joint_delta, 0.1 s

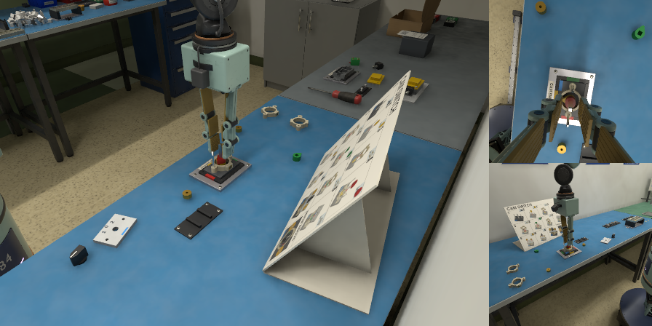R joints -23 27 119 0 34 -37, 613 248 83, 0 0 -100, 87 -49 0, 31. Torso joints 46. Base. Camera 764 -453 553, -11 80 -59, 99 13 -1

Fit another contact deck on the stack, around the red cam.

R497473475500555502500 B500500500
